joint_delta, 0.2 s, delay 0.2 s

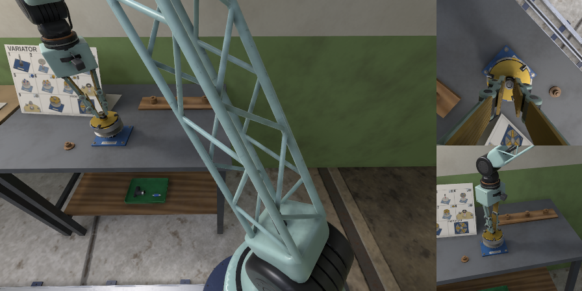R joints -13 33 94 0 53 12, 806 172 143, 0 0 -100, 0 100 0, 18. Torso joints 28. Base. Camera 44 163 607, 55 -40 -74, -59 -81 0

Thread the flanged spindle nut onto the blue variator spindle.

R500501499501501874482 B500500500
